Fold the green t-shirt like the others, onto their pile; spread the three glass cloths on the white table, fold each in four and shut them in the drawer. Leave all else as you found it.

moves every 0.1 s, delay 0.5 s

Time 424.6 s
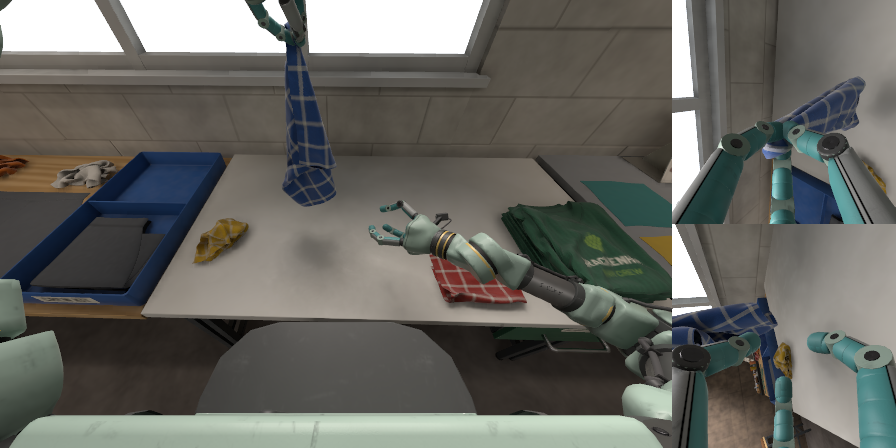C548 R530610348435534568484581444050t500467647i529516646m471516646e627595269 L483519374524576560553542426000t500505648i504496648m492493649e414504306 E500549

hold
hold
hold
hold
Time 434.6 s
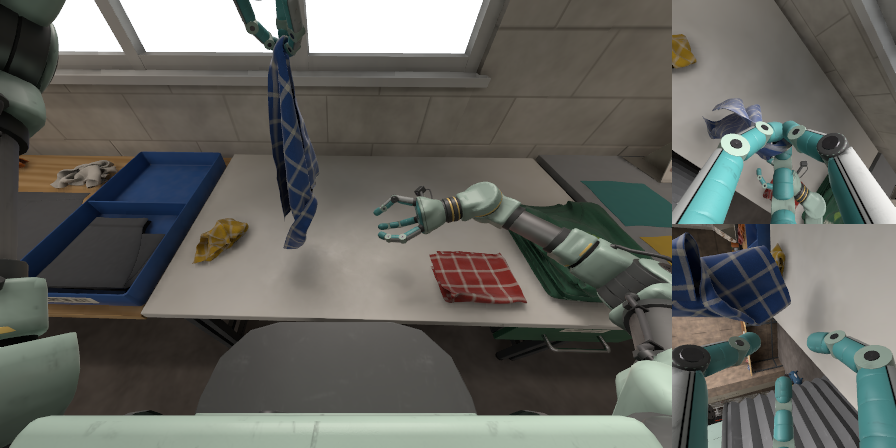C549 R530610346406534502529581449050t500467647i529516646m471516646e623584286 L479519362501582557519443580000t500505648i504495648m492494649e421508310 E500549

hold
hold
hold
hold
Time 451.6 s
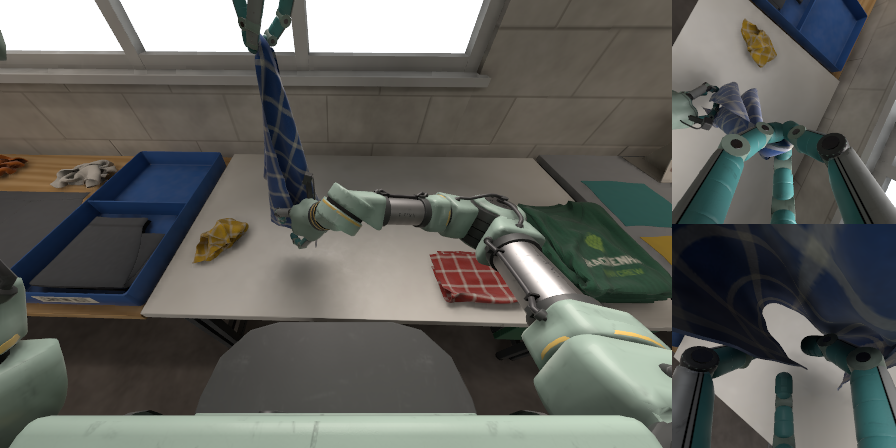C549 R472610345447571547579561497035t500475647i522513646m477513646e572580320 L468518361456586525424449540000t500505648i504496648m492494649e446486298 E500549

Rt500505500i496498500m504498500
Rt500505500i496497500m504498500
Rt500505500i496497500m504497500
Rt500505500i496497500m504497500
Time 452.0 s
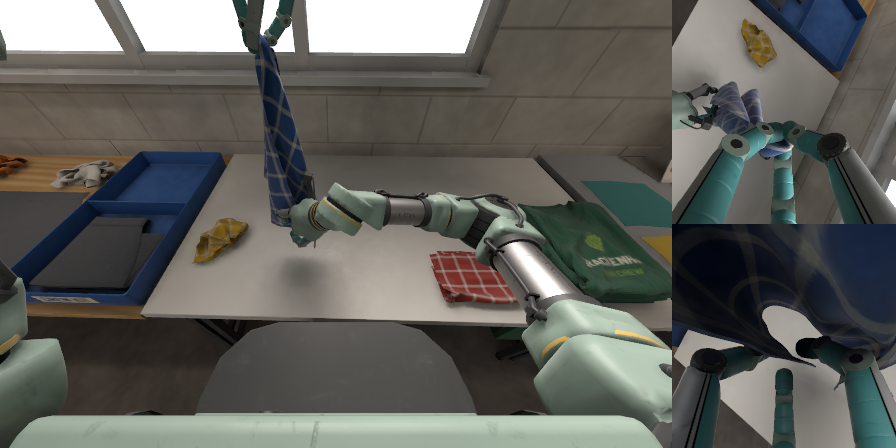C549 R472610345447571547579561497025t500481647i518510647m482511646e572580320 L468518361456586525424449540000t500505648i504496648m492494649e446486298 E500549

Rt500505500i495498500m504497500
Rt500505500i495498500m504498500
Rt500505500i495497500m504498500
Rt500506499i495496499m504498500
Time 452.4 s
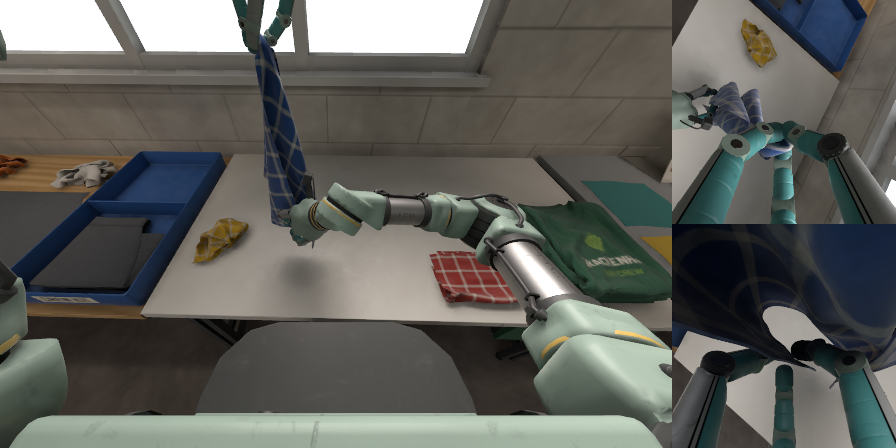C549 R472610345447571547579561497014t500487647i513508647m486509646e572580320 L468519361456586525424449540000t500505648i504496648m492494649e446486298 E500549

Rt500507499i493496499m505497500
Rt500503498i497498498m505497499
Rm507496499
Rm508496498
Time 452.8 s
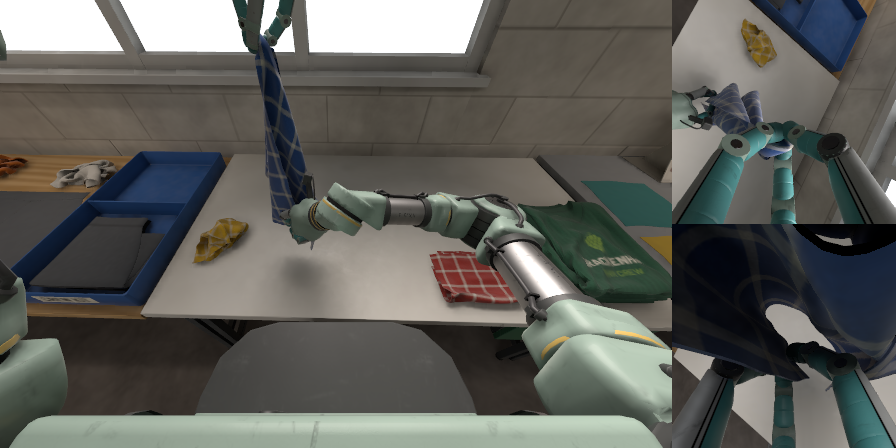C549 R472609345447571547579561497004t500492647i509506647m490506647e572580320 L468519361456586525424449540000t500505648i504496648m492494649e446486298 E500549

Rt500504498i494496497m504498498
Rt500511495i485491492m512493492
Rt500518490i476486484m520488484
Rt500522486i471483478m526485478
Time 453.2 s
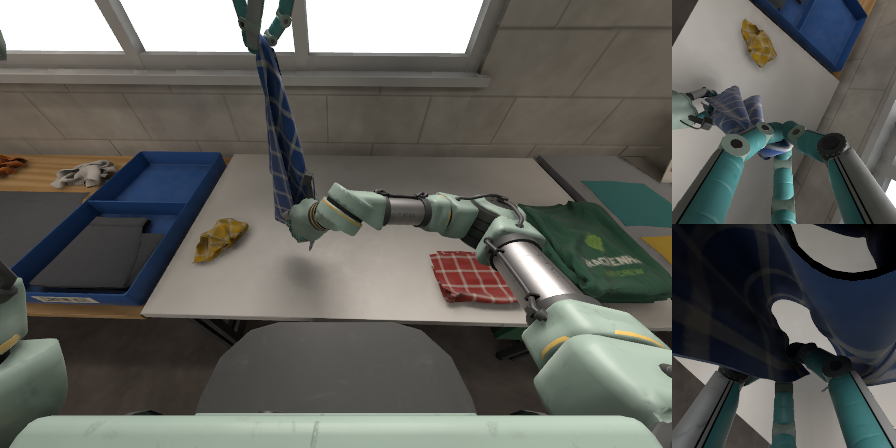C549 R472609345447571547579561497002t500494649i509506649m492504648e572580320 L468519361456586525424449540000t500505648i504496648m492494649e446486298 E500549

hold
hold
Ri472483479
hold
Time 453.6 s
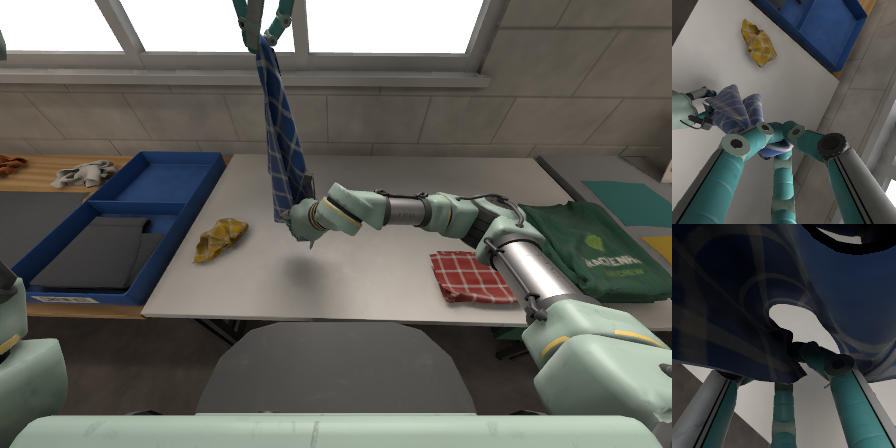C549 R472609345447571547579561497000t500494648i509506649m494503648e572580320 L468519361456586525424449540000t500505648i504496648m492494649e446486298 E500549

hold
hold
hold
hold
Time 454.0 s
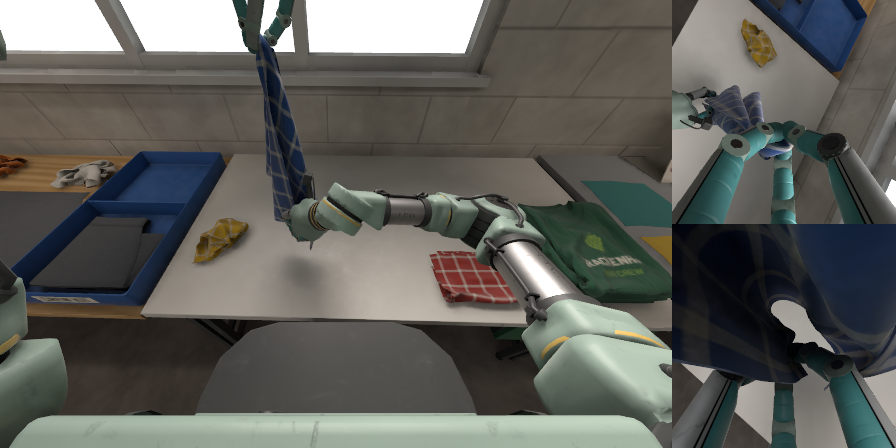C549 R472609345447571547579561497000t500495647i509506648m494503648e572580320 L468519361456586525424449540000t500505648i504496648m492494649e446486298 E500549

hold
hold
hold
hold
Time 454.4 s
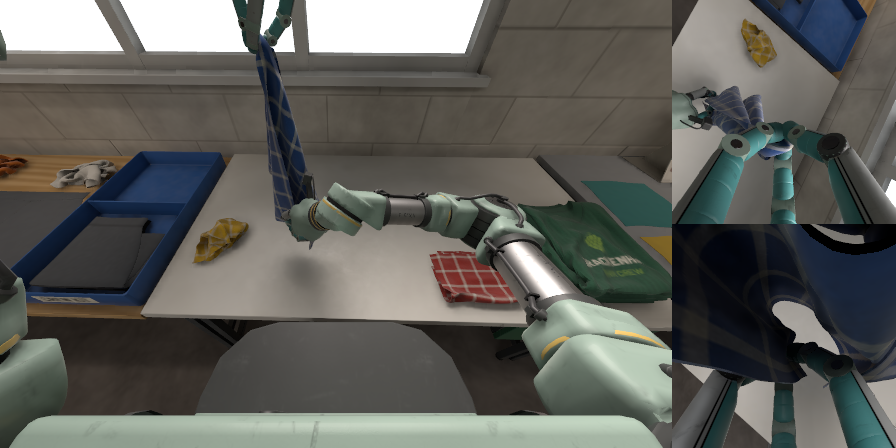C549 R472609345447571547579561497000t500495647i509506648m494503648e572580320 L468519361456586525424449540000t500505648i504496648m492494649e446486298 E500549

hold
hold
hold
hold
hold
hold
R500498499
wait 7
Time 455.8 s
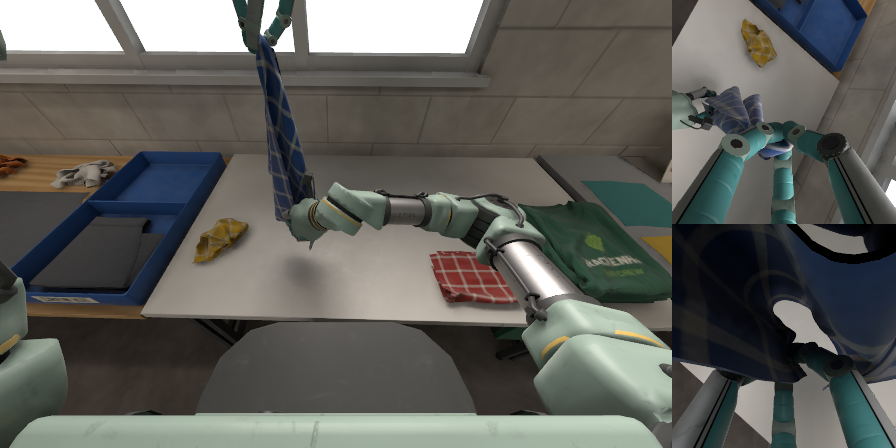C549 R472609345447571547579561497000t500495647i509506648m494503648e572580320 L468519361456586525424449540000t500505648i504496648m492494649e446486298 E500549

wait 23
R506498500500499498500 L498499499500499499500
R513496501500498497500 L496499501501498497500
R523494503500497494500 L492500503502496495500
R530492505500496493500 L490501504503494494500
R535491506500496491500 L489502505504493493500
R536489507501495490500 L489503505504493493500
R536488507501495490500 L489503505504493493500
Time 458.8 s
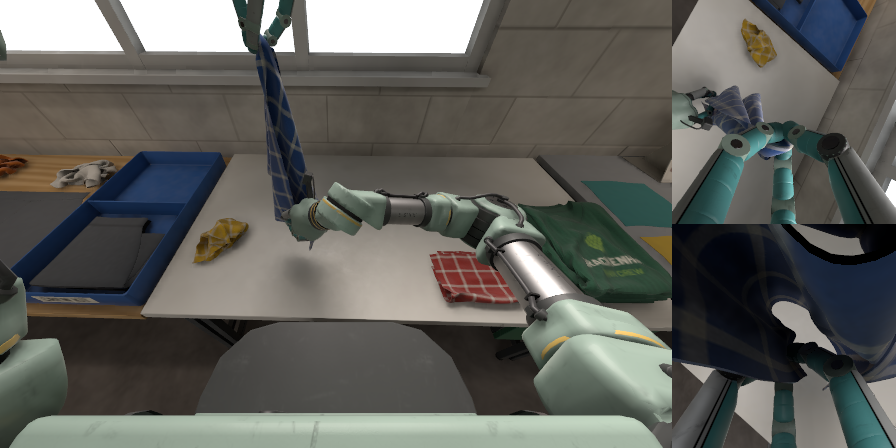C549 R473609345447571546579561497000t500495647i509506648m494503648e573579320 L468519361456586525423450539000t500505648i504496648m492494649e446486298 E500549

R536487507500495490500 L489504504504493493500
R536487507500495490500 L490505504505493492500
R536486507500495490500 L490506504505493492500
R535485508500494490500 L491508504504493492500
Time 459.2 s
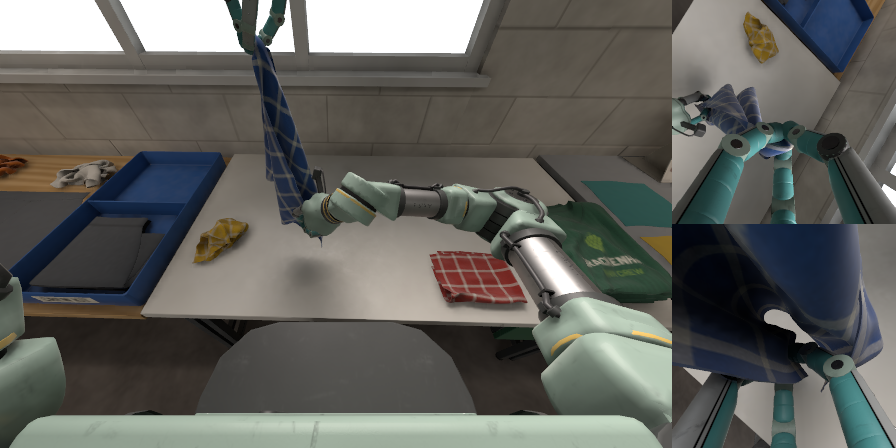C549 R481608347450574545583555500000t500495647i509506648m494503648e579574319 L465519363460588525419453534000t500505648i504496648m492494649e443487298 E500549

R534483508500494490500 L491509504504493492500
R534483508500494490500 L491509504504493492500
R534482508500495490500 L492510504504492492500
R533481509500495490500 L493511504504492492500
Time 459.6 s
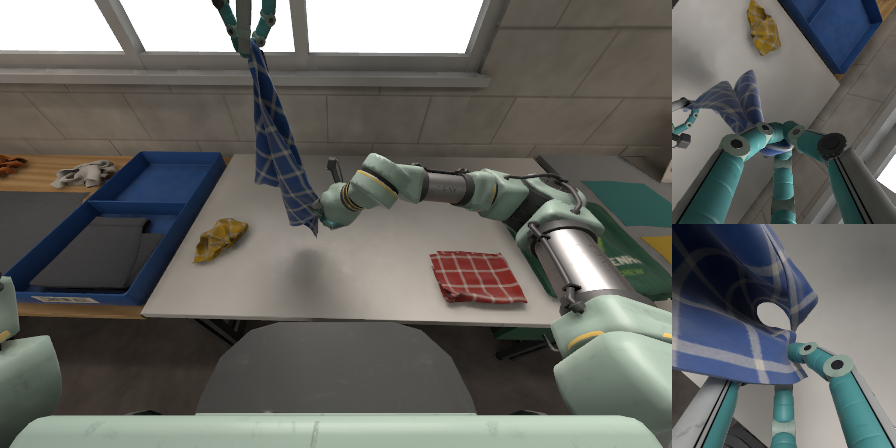C549 R493604350456579542589546505000t500495647i509506648m494503648e588566318 L462521365465590526413458525000t500505648i504496648m492494649e437488299 E500549

R532480509500495490500 L493512504504492492500
R532479509500495490500 L494513503504493492500
R531478509501495490500 L494513503505493492500
R531477509501495490500 L496514503505493492500
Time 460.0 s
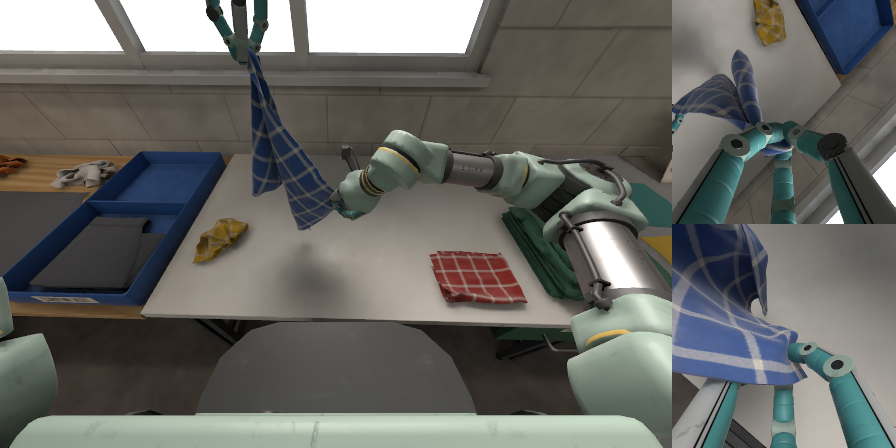C549 R504600352463584540593536512000t500495647i509506648m494503648e595558316 L459524367471591528408465516000t500505648i504496648m492494649e431489299 E500549

R530477509500494489500 L497515503504493492500
R529476509500494489500 L498516503504492492500
R529475510500494489500 L498517503504492492500
R528474510500495490500 L498518503504492492500
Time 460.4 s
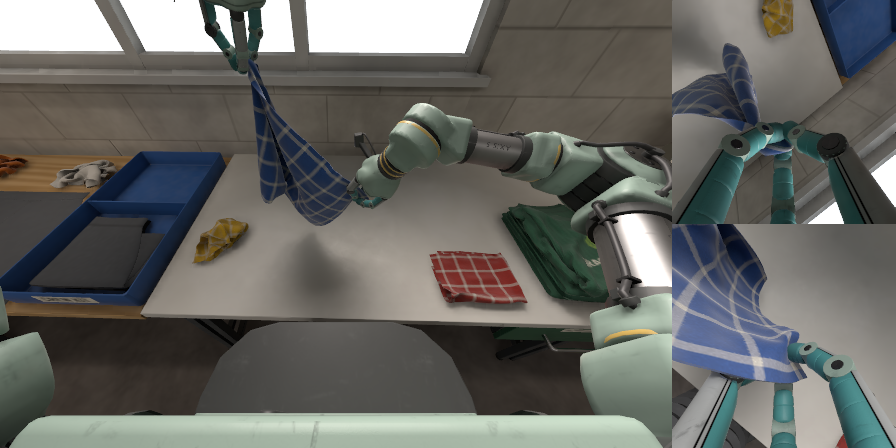C549 R515594356470587538595525517000t500495647i509506648m494503648e600550313 L457528369476593529404473507000t500505648i504496648m492494649e426491300 E500549

R527473510501495490500 L498518502505492492500
R526473510501495489500 L500520502505493492500
R525472510501494489500 L501520503504493491500
R524472511500494489500 L503520502504492491500
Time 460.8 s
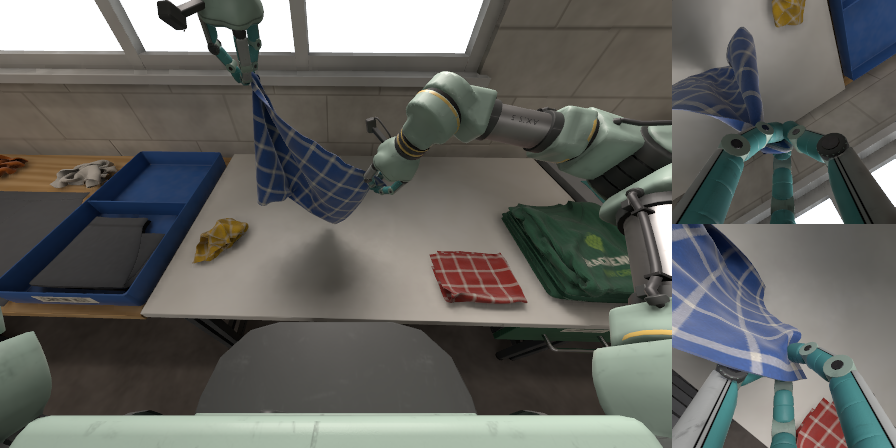C549 R525587359478590537596514523000t500495647i509506648m494503648e603542311 L457533370482593532402482498000t500505648i504496648m492493649e420494300 E500549

R524471511500494489500 L504521502504492491500
R523470511500494489500 L506522502505492492500
R522469511501494488500 L507522502505492491500
R520468511501494488500 L508523502505492491500
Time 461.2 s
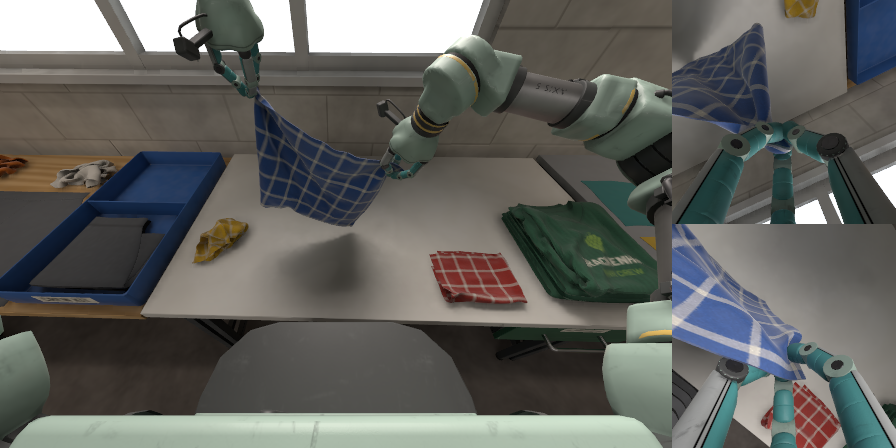C549 R535579363486592536596503529000t500495647i508506648m494503648e605534308 L456540372487593536401491488000t500505648i504496648m491493649e415498301 E500549

R519469511501494489500 L509523502505492491500
R516472510500495490500 L509520502504493492500m529519477
R512478508500496492500 L508516501503494494500
R507485504 L505509500
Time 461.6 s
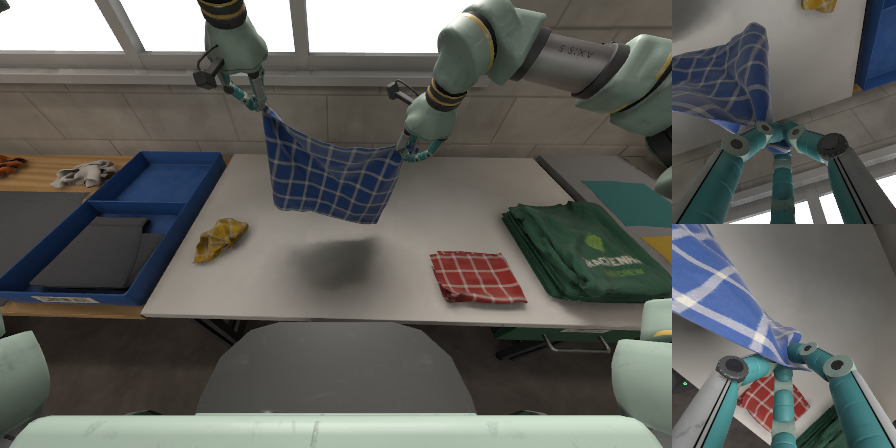C549 R543570367495593536593492536000t500495647i508506648m494503648e604525306 L458547373493592539402501479000t500505648i504496648m491493649e411501302 E500549

L503504499
hold
hold
L500499498
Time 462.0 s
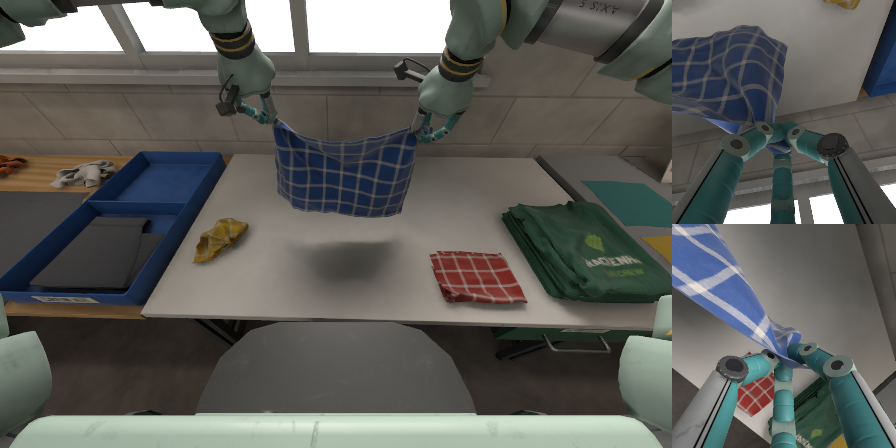C549 R550561371504593536589480542000t500495647i508506648m494503648e601517305 L461554374498590543405511471000t500505648i504496648m491493649e408505303 E500549

hold
hold
hold
hold
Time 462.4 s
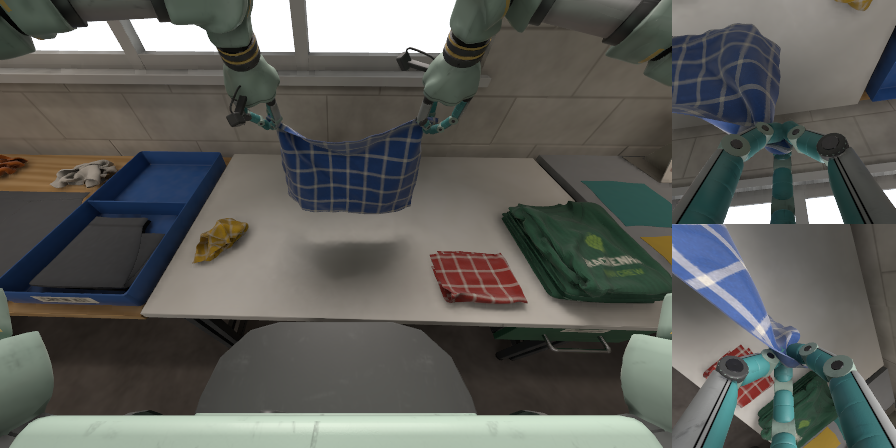C549 R552557372507593536587476543000t500495647i508506648m494503648e600514304 L462557375499589545406515468000t500505648i504496648m491493649e408506304 E500549

hold
hold
hold
hold
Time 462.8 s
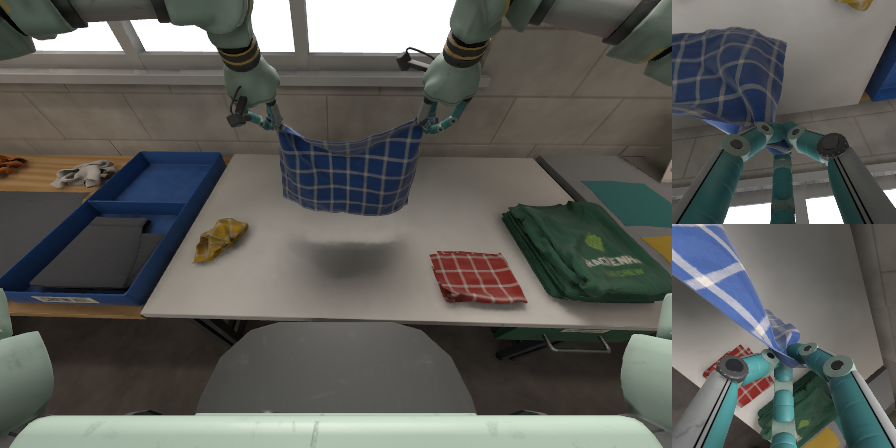C549 R552557372507593536587476543000t500495647i508506648m494503648e600514304 L462557375499589545406515468000t500505648i504496648m491493649e408506304 E500549

hold
hold
hold
hold
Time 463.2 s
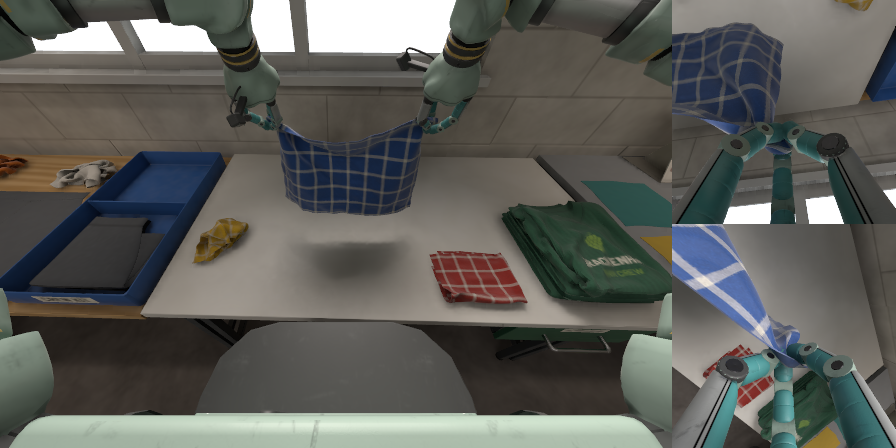C549 R552557372507593536587476543000t500495647i508506648m494503648e600514304 L462557375499589545406515468000t500505648i504496648m491493649e408506304 E500549

hold
hold
hold
hold
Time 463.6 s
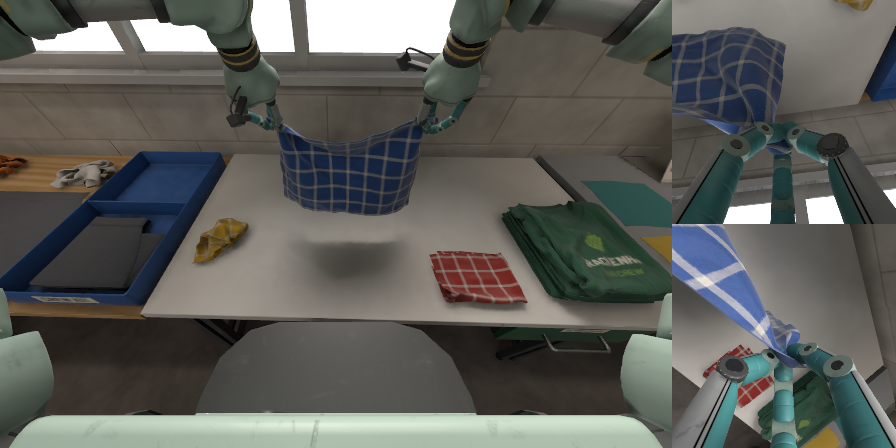C549 R552557372507593536587476543000t500495647i508506648m494503648e600514304 L462557375499589545406515468000t500505648i504496648m491493649e408506304 E500549

hold
hold
hold
hold
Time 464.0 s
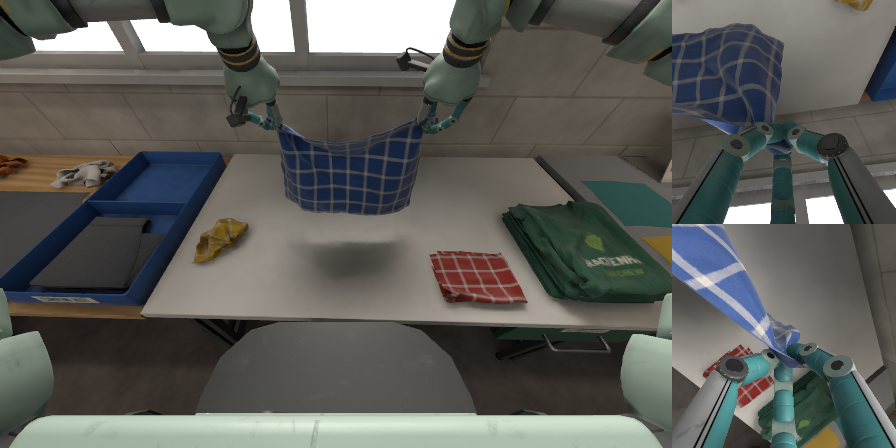C549 R552557372507593536587476543000t500495647i508506648m494503648e600514304 L462557375499589545406515468000t500505648i504496648m491493649e408506304 E500549

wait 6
R500499505501500500500 L499499505501500500500
R501500512502500501500 L499500512
R501502522503500501500 L498502522502500500500
R502504529504500502500 L498504529503500500500
R502505534505499502500 L498505534504500500500
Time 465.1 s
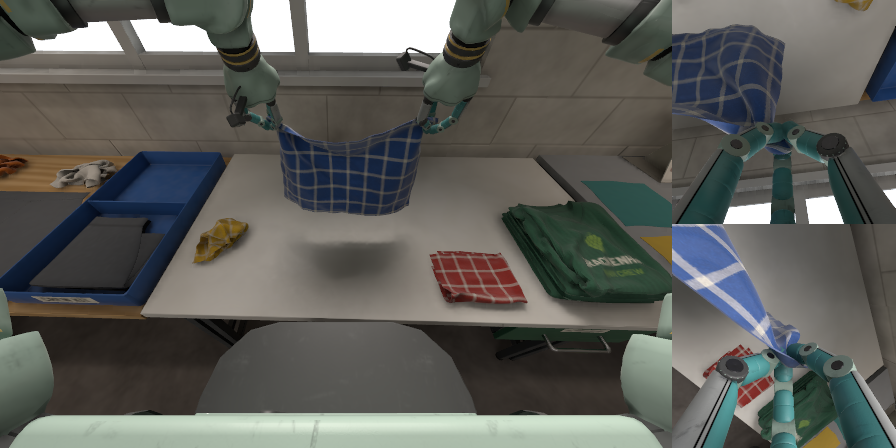C549 R552557372507593536587476543000t500495647i508506648m494503648e600514304 L462557375499589545406515468000t500505648i504496648m491493649e408506304 E500549

R503506536506499502500 L498507536504500500500
R502508535507499502500 L498507536504500499500
R502509535508499502500 L498509535504500499500
R502513533508499503500 L498513534505500500500
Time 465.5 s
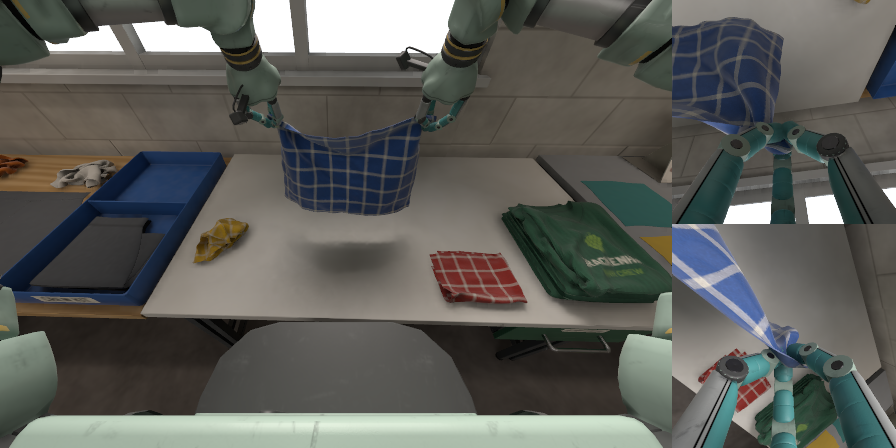C549 R552558377506592538587476543000t500495647i508506648m494503648e599515305 L462558380499589546406515468000t500505648i503496648m491493649e409508306 E500549

R502516532507499502500 L499516532505500500500
R501521529506500502500 L500520529
R500524526 L500524526504500500500
R500528522504500500500 L500529522
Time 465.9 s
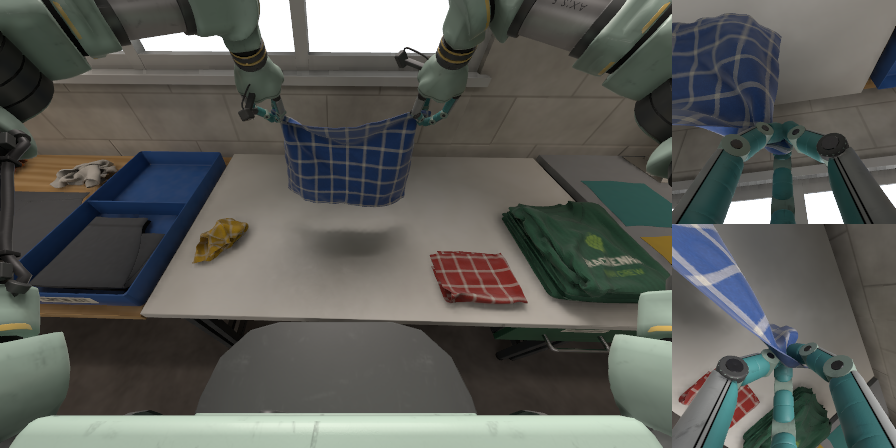C549 R553561389504590544587476542000t500495647i508506648m494503648e596519309 L461560391499587549406517469000t500505648i503496648m491493649e413513310 E500549

R500531516 L500532516503500500500
R500532504 L500532503
R500531491500500500500 L499530491500500500500
R500527479499500500500 L499527479
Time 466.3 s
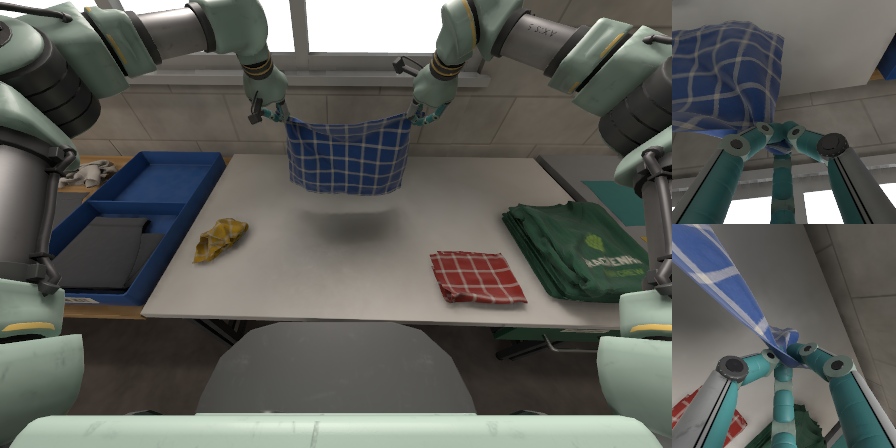C549 R553566400501587550588475541000t500495647i508506648m494503648e593525312 L461566402499585552406518470000t500505648i503496648m491493649e417519315 E500549

R499524472498500500500 L499524472498500500500e486505497
R499523469497500501500 L499524469498500500500e485504496
R499525470 L499524469497500500500e487503496
R499526470497500500500 L498526470497500500500
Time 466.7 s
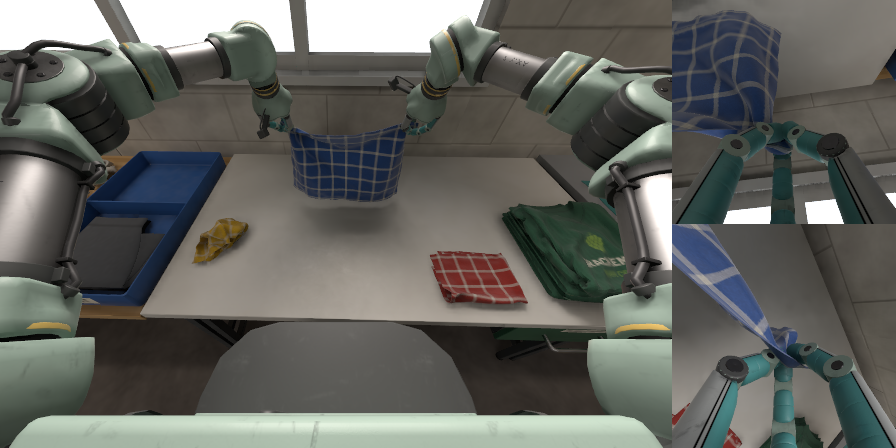C549 R553577404502585552588474540000t500495647i508506648m494503648e592532315 L461576407499584554406519470000t500505648i503496648m491493649e420527318 E500549

R499526471497500500500 L499526471497500500500
R499526470497500500500 L499526471497500499500
R499525470497500500500 L499525470497500500500
R499525470 L499525470497500500500
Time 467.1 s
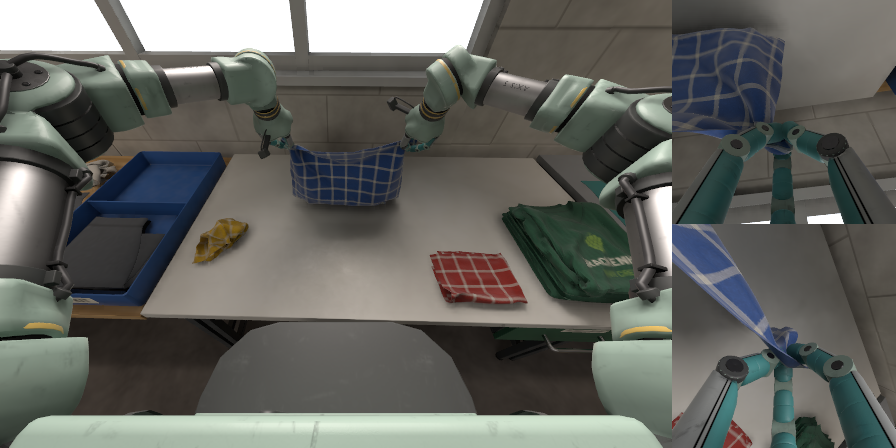C549 R553585397501587550588475541000t500495647i508506648m494503648e597536313 L461585399499585553406518470000t500505648i503496648m491493649e414529317 E500549

R499524470498500500500 L499525470497500500500
R499525470497500500500e510517495 L499526470497500500500
R499525471 L499526470497500500500
R499525471497500500500 L499525470497500500500
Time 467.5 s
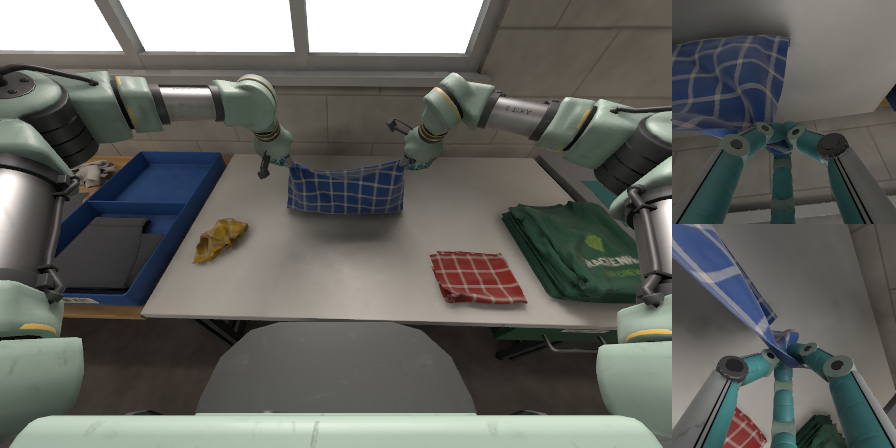C549 R553596386501588547588476542000t500495647i508506648m494503648e604540310 L461595389499587550406517469000t500505648i503496648m491493649e408530314 E500549

R499525470497500500500 L499525470497500500500
R499525470497500500500 L498525470497500500500
R499525470497500500500 L498525470497500500500
R499525470497500500500 L499524470
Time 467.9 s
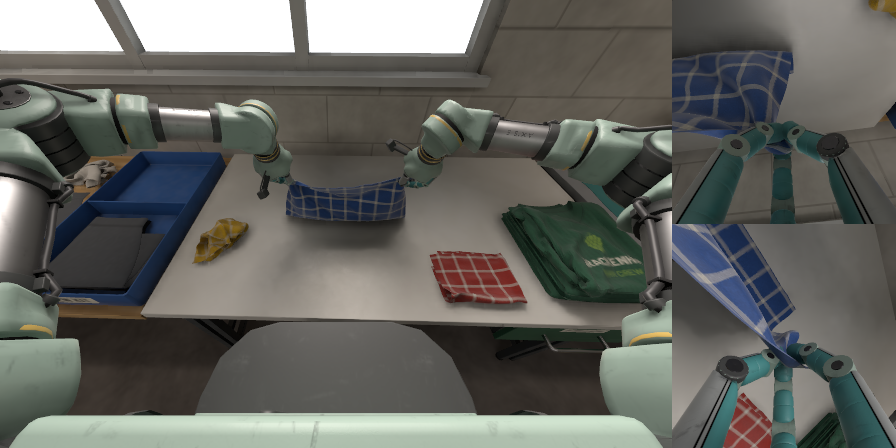C549 R553603378501589545588477542000t500495647i508506648m494503648e607543308 L461603381499588548406516468000t500505648i503496648m491493649e405532314 E500549

R498525470497500500500 L500525470497500500500
R499524470497500501500 L499525470497500500500
R499524470 L499525470497500500500
R499524469497500500500 L499524469497500500500
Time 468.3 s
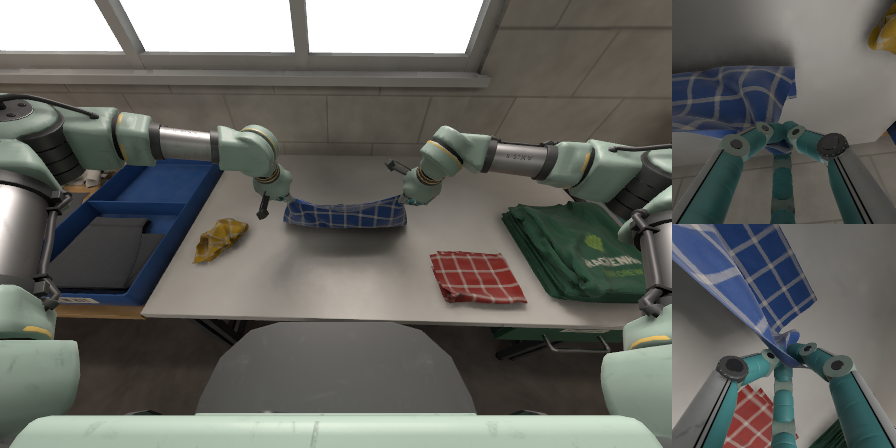C549 R552612369501591542588479543000t500495647i508506648m494503648e610548306 L460611372499589545406515468000t500505648i503495648m491493649e402535313 E500549

R499524469497500500500 L499524469497500500500
R499523469497500500500 L499523469497500500500
R499523469497500500500 L499523469497500500500
R499523468496500500500 L499523469497500500500
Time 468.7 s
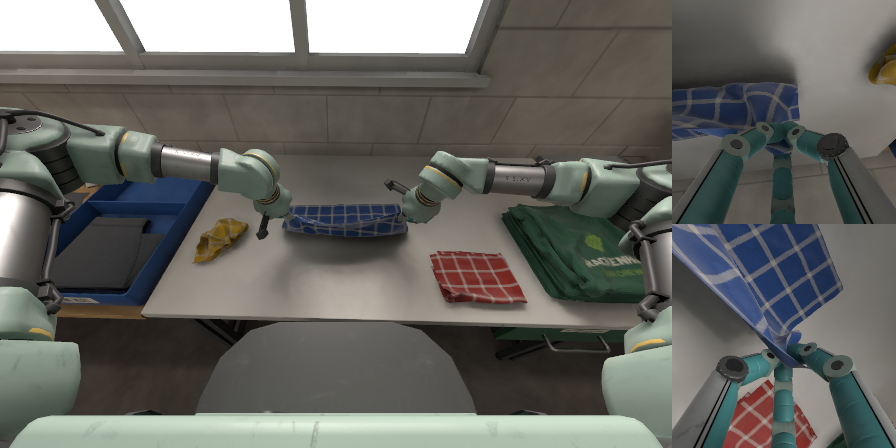C549 R552621358501592539588481544000t500495647i508506648m494503648e613553304 L460621361499591542406514468000t500505648i503495648m491493649e400540313 E500549

R499523468496500500500 L499523468496500500500
R499522468496500500500 L499523468496500500500
R499522468496500500500 L499522468496500500500
R499520467496500500500 L499520467496500500500
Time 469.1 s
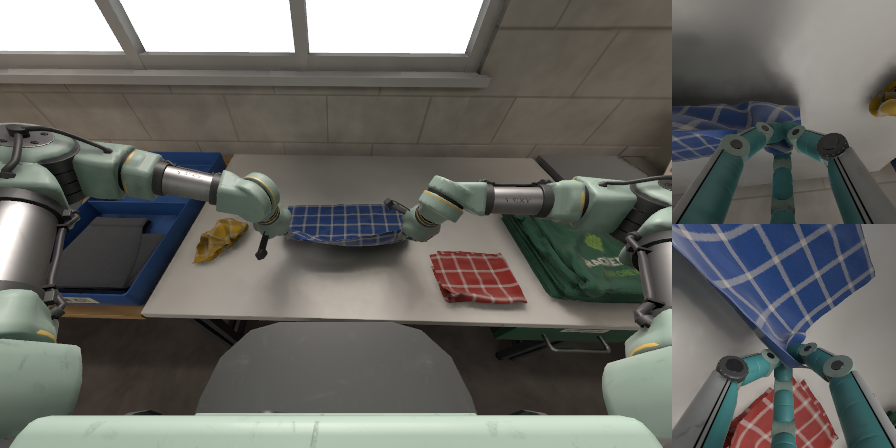C549 R552628350501593537588482544000t500495647i508506648m494503648e615556303 L460628353499592539406513467000t500505648i503495647m491493649e399544313 E500549

R499519466496500500500 L499519466496500500500
R499517465496500500500 L499517465495500500500
R499516465495500500500 L499515465495500500500
R499511469495500500500 L499511469496500500500
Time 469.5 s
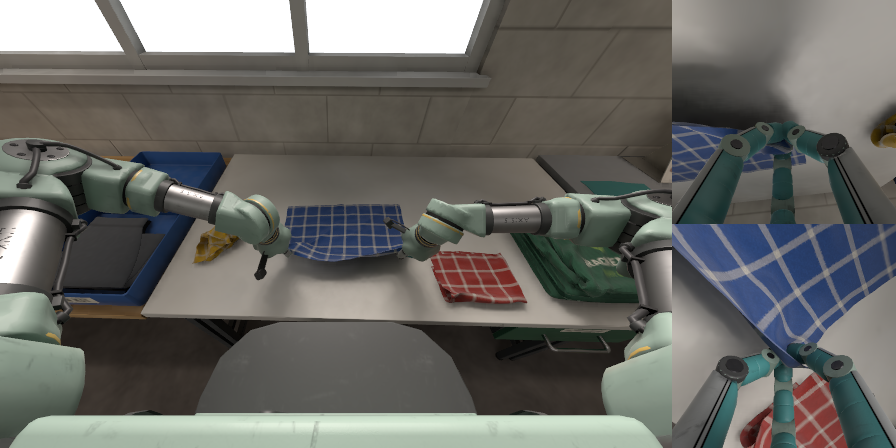C549 R552636340501595533588484545000t500495647i508506648m494503648e616561301 L460636343499594535406511467000t500505648i503495647m491493649e398549313 E500549

R499507475 L499508475496500500500
R499503484497500500500 L499504483
hold
hold
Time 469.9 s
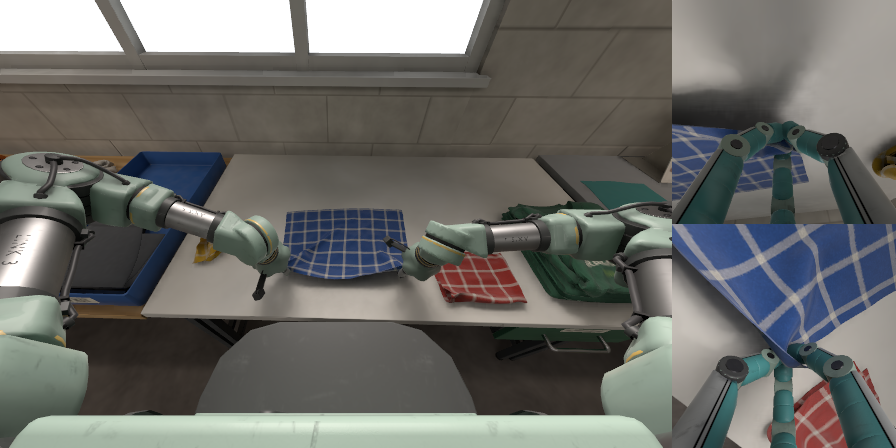C549 R552643329501596528588486545000t500495647i508506648m494503648e617565300 L459642332499595531406510466000t500505648i503495647m491493649e398554312 E500549

hold
hold
hold
hold
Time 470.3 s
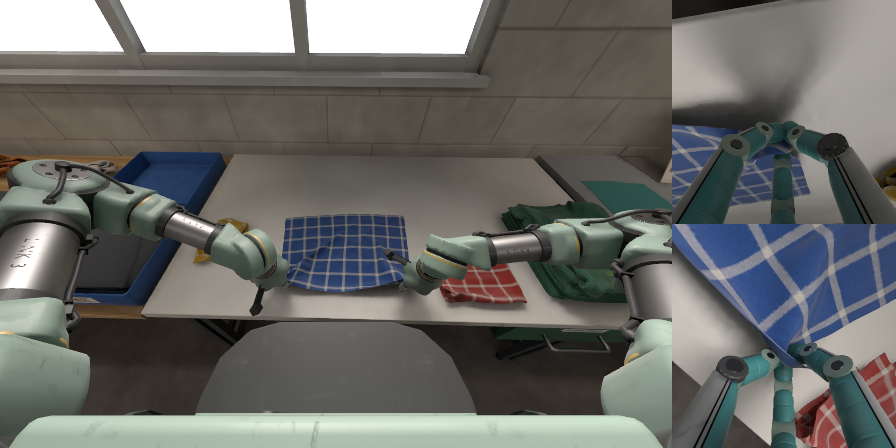C548 R551645322501597524588488546000t500495647i508506648m494503648e617568299 L459645325499596527406508466000t500505648i503495647m491493649e398557312 E500549

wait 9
R501499498 L499499499
R501500498 L498500498
R503501497499500500500 L496501498
R503501497 L495501497
R504501497498500500500 L494501497
R504501497 L494501497
R504501498498500500500 L494501497
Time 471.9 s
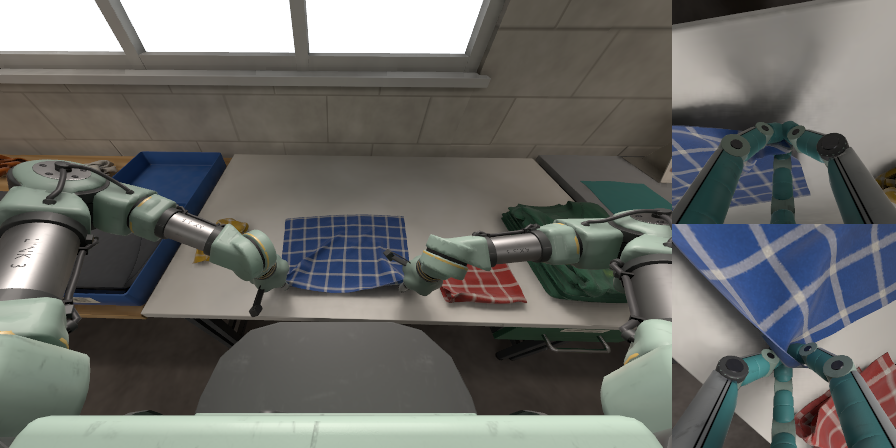C549 R551646322501597524588488546000t500495647i508506648m494503648e617568299 L459645324499596527406508466000t500505648i503495647m491493649e398557312 E500549

R503501498
L497500498
hold
hold
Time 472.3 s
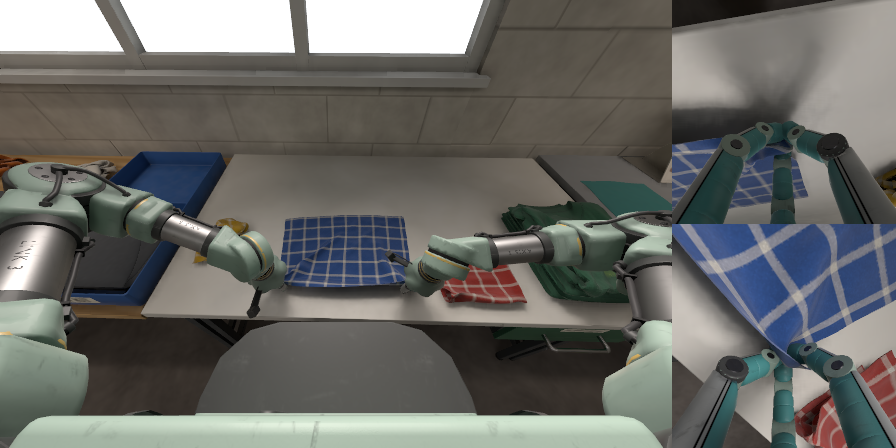C548 R553646321501598522588489546000t500495647i508506648m494503648e618568298 L457646324499596527406508466000t500505648i503495647m491493649e396557311 E500549

hold
R501498498t500519488i475484481m523488482 L499499498t500480487i478516481m526518479
R502498498499500500500t500505494i489492490m509496491 L498499498t500495494i492507491m512509489
R502498497t500486499i507503497m491506498 L498499497t500516499i512496498m493498496
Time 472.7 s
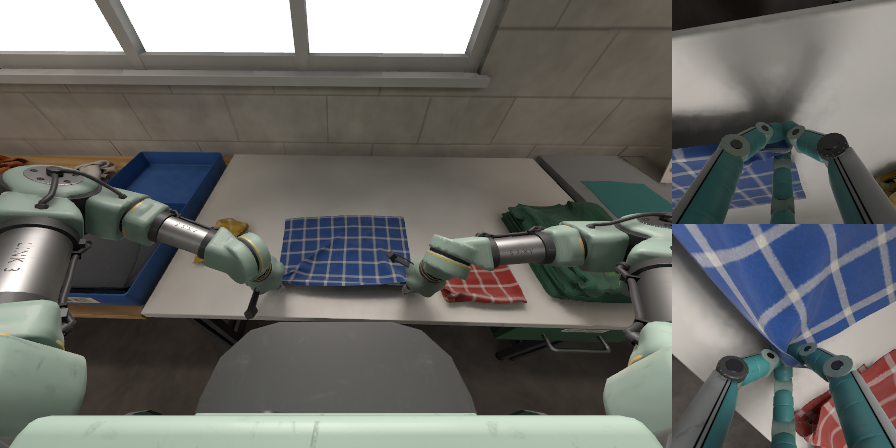C548 R553647321501598521588489547000t500495647i508506648m494503648e619568297 L456647323499596527406508466000t500505648i503495648m491493649e395558310 E500549

R502499497t500479500i515508499m483511500 L497499497t500523500i520491500m485494498
Rt500478500i517509500m481513501 L498499497t500522500i522488501m484492499
R501499497499500500500t500488500i512507501m487508501 L498499497t500511500i514492502m488494501
R501499497t500497500i505502500m495503500 L498499497t500502499i505497500m496497500
L498499497t500499500
R502499498499500500500i499500500 L498499497i499500500
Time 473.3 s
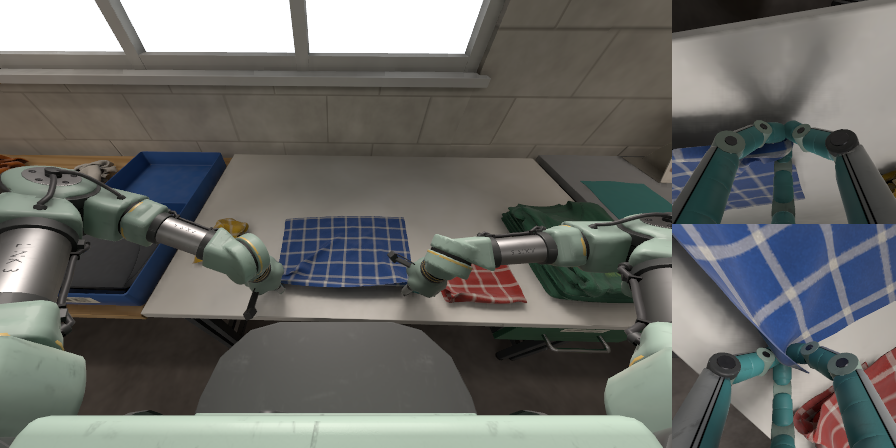C549 R554647320501598520588490547014t500483646i513508645m488506645e619568297 L456647323499596527406508466014t500517647i511494645m487492645e394558310 E500549

R502498497 L498499497
R502498497499500500500 L498499497
R501498497 L498499497
R501499497499500500500 L498499497
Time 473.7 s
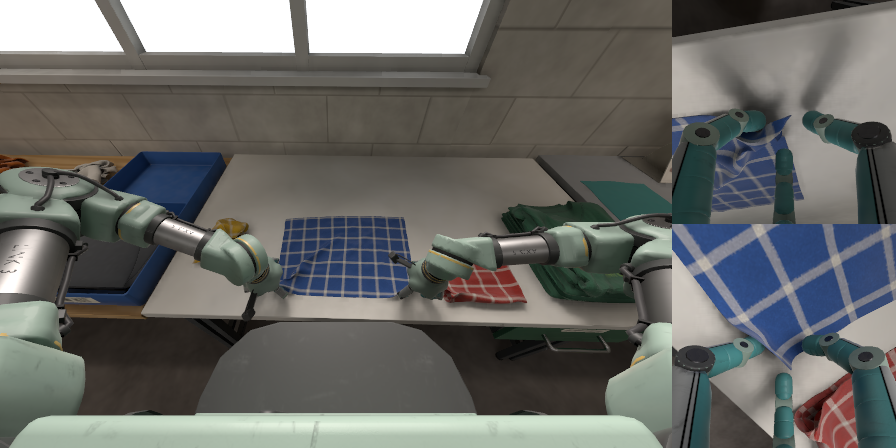C548 R554647319501598519588490547040t500472646i524514646m476514646e620568296 L455647322499596527406508466040t500528647i524486646m476486646e394558310 E500549

R502499497 L498499497
hold
hold
hold
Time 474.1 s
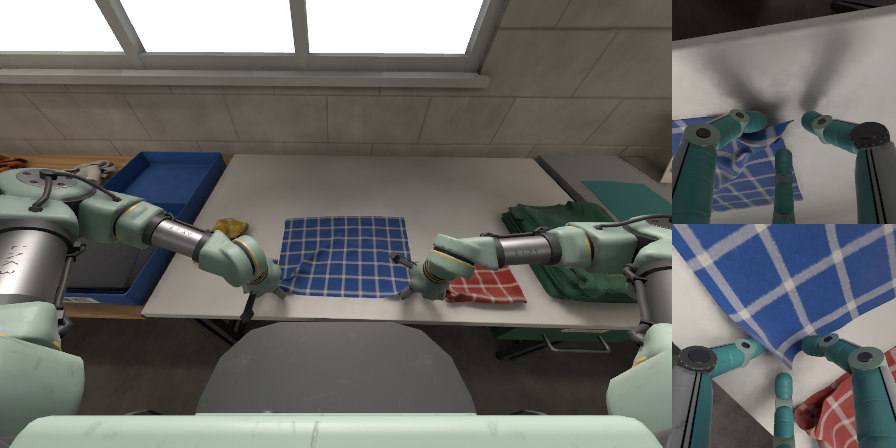C548 R555647319501598518588491547039t500472647i523514646m476514646e620568296 L455647322499596527406508466039t500527647i524486646m476486646e393558309 E500549

hold
R502498496499500500500 L496498496
R504497493498500500500 L493497493
R508493489495500500500 L488494489
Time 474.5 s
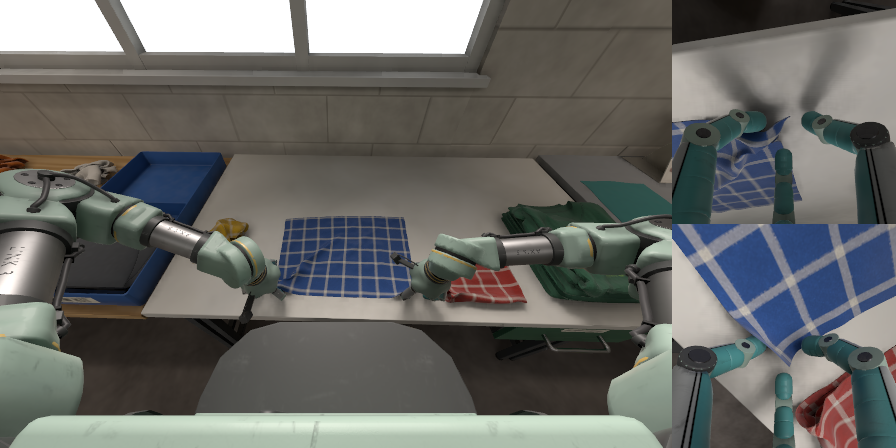C548 R556647318501598517588491547039t500472647i523514646m476514646e621567295 L454647321499596527406508466039t500527647i523486646m476486646e392558309 E500549

R509489488494500501500 L486490488
R508482490495500501500 L488484490
R504477494497500500500 L492478494e494481495
R501474498 L496474498
R500473500 L499472500
R500473501 L499472501
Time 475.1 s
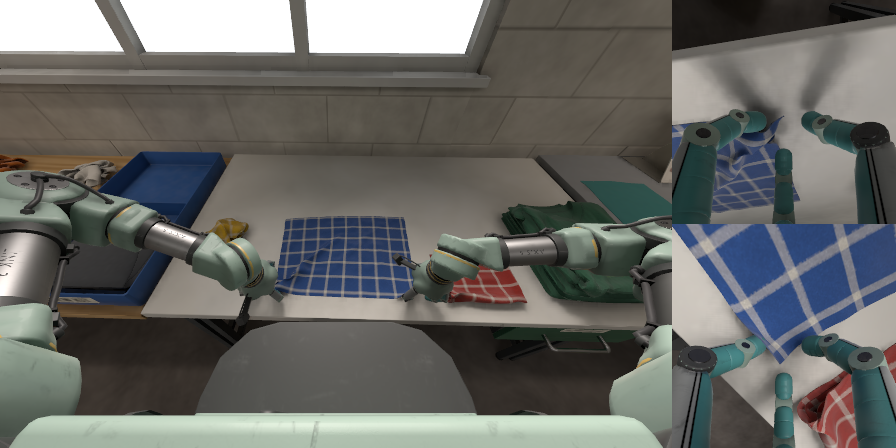C549 R557646316501599514588493547039t500472647i523514646m476514646e623566293 L452646319499596527406508466039t500527647i523486646m476486646e389557306 E500549

R500473501 L500473501
R500477501 L500476501
R500482501 L500481501
R500488500 L500487500
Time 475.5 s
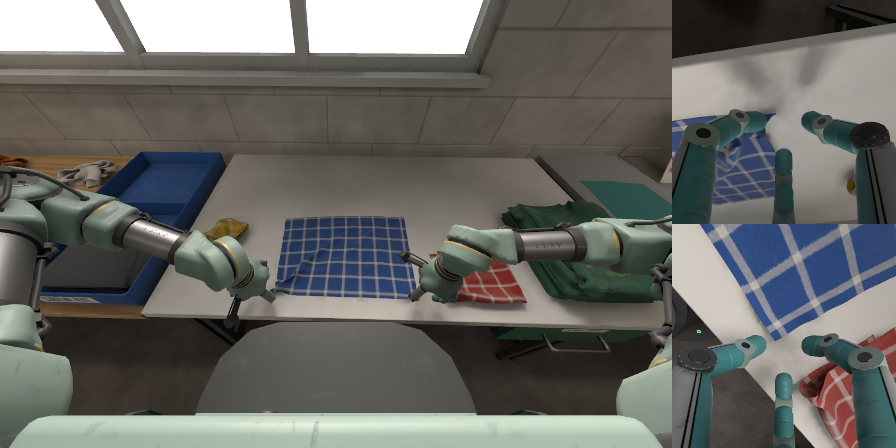C548 R559640315500599511588495547039t500472647i523514646m476514646e624563292 L449640318499596527406508466039t500527647i523486646m476486646e387553305 E500549

hold
hold
hold
hold
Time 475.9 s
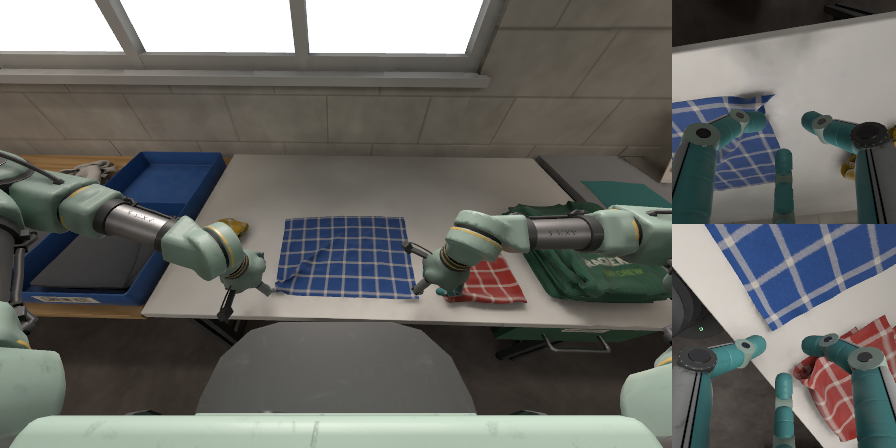C548 R559631315500599511588495547039t500472647i523514646m476514646e625557292 L449631318499596527406508466039t500527647i523486646m476486646e386544304 E500549

hold
hold
L500500499
hold
